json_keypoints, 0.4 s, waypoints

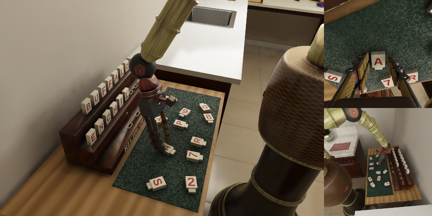R 408 451 42, -34 -1 -94, 2 -100 0, 42. Camera 76 970 645, 45 -67 -60, -81 -59 5
{"arm": {"points": [448.8, 452.2, 154.9, 407.7, 482.4, 41.9, 409.1, 420.6, 41.8]}}

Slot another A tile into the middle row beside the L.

{"arm": {"points": [449.2, 452.3, 143.7, 408.3, 474.1, 30.7, 409.4, 429.2, 30.6]}}
